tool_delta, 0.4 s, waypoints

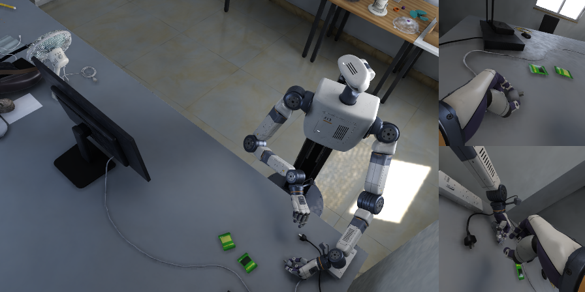R 527 1551 716, -14 86 -49, 34 -42 -84, 13, tips 15 27 124, 16 66 125, 7 43 74, -10 40 66, -21 39 59. L 496 1667 557, -62 65 44, 58 0 81, 12, tips 17 -29 124, 15 -67 126, 6 -45 63, -10 -43 56, -22 -42 51. Base. Camera 1688, 8 80 59, 100 -10 0

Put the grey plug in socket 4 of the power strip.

R500500501500500500504t500498501i499503500m499499501r500500501l500500501 L519505477500490515488t504458478i511549472m500500500r500500500l500500500
